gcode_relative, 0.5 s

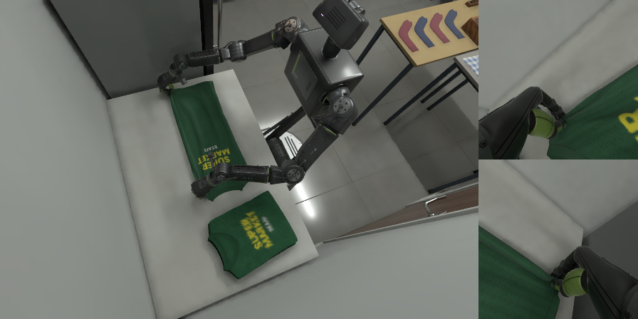R 651 -371 28, -1 0 -100, 100 0 -1, 0, tips 15 38 125, 22 50 126, 3 51 127, -12 47 122, -28 49 109. L 654 222 29, 0 1 -100, -100 0 0, 1, tips 16 -37 125, 21 -53 126, 9 -53 126, -12 -47 122, -27 -49 109. Base. Camera 698 572 1261, -21 -33 -92, -93 36 8

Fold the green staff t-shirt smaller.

T1 G91 G1 X6.7 Y-0.4 Z0.6 A-0.1 B-0.2 C0.0 S47.3
T1 M100 (thumb) -5.7 -66.8 22.9
T1 M100 (index) 4.5 55.8 13.3
T1 M100 (middle) -1.5 45.8 6.5
T1 M100 (ring) -1.7 33.7 1.3
T1 M100 (little) -1.7 32.2 1.4
T2 G91 G1 X5.5 Y-0.2 Z0.7 A-0.2 B-0.4 C0.0 S46.7
T2 M100 (thumb) -6.5 65.9 22.8
T2 M100 (index) 2.0 -49.8 12.2
T2 M100 (middle) -0.2 -40.1 7.7
T2 M100 (ring) -1.2 -34.9 1.4
T2 M100 (little) -1.1 -34.1 0.8
